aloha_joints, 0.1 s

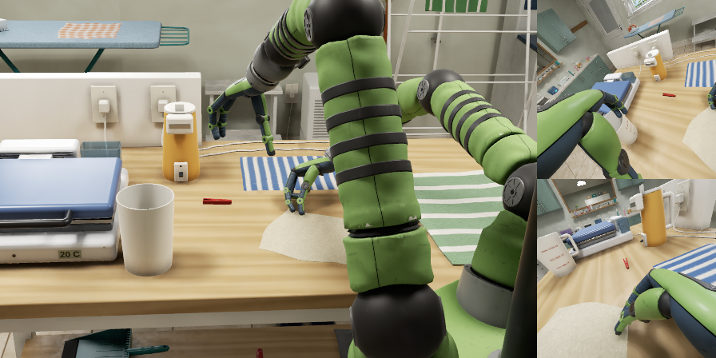R joints 33 66 -4 56 48 62 -61, 705 -417 14, -22 68 -70, 97 25 -6, 1, tips 16 28 147, 16 53 144, 7 34 81. L joints -52 41 -17 90 -43 40 65, 626 -115 315, 0 0 -100, -100 0 0, 118, tips 15 27 141, 23 -110 144, 6 -110 144. Torso joints 587. Camera -303 963 923, 56 -70 -44, -77 -64 3
[-0.904, 0.712, -0.300, 1.566, -0.746, 0.693, 1.128, 1.00, 0.015, 0.027, 0.141, 0.023, -0.110, 0.144, 0.006, -0.110, 0.144, 0.567, 1.144, -0.076, 0.980, 0.830, 1.079, -1.068, 0.01, 0.016, 0.028, 0.147, 0.016, 0.053, 0.144, 0.007, 0.034, 0.081, 0.587]

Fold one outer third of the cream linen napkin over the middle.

[-0.904, 0.712, -0.300, 1.565, -0.746, 0.694, 1.128, 1.00, 0.015, 0.027, 0.141, 0.023, -0.110, 0.144, 0.006, -0.110, 0.144, 0.564, 1.144, -0.085, 0.984, 0.820, 1.080, -1.060, 0.00, 0.015, 0.031, 0.146, 0.015, 0.048, 0.144, 0.007, 0.033, 0.081, 0.587]
